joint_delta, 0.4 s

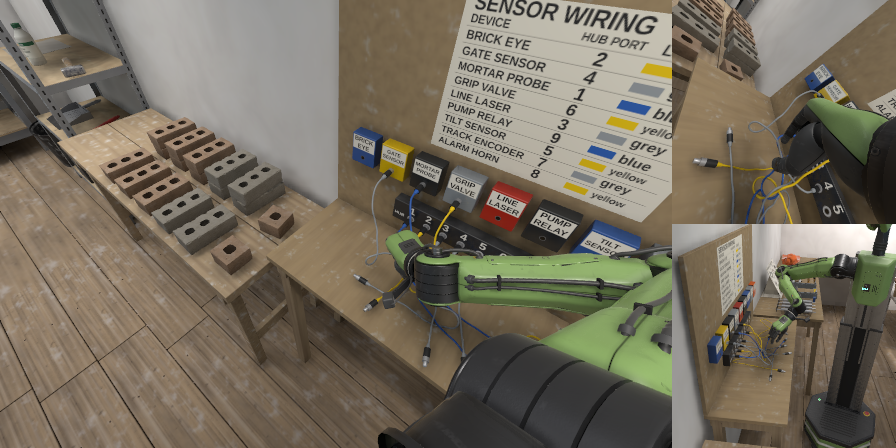R joints -35 73 134 -69 73, 383 -401 992, 14 -30 -94, 94 -27 23, 15, tips 15 26 124, 15 68 126, 7 43 74, -10 40 66. Torso joints 798. Base. Head -34 46. Camera 117 -46 1555, 58 -39 -72, -56 -83 0

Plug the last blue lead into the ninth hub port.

R479445499347500499t500500500i500500500m500500500r500500500 B500500500
